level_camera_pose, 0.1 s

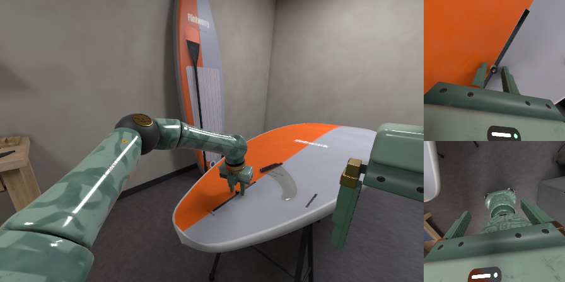R 181 151 101, 0 100 0, 70 0 -71, 110. L 99 378 565, 14 96 26, 88 0 -47, 32. Camera 1246, 0 30 95, 100 0 0
R545538275500600500570500429110 L525594391514596526588500453032

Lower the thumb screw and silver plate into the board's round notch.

L524593391514596526588500453050
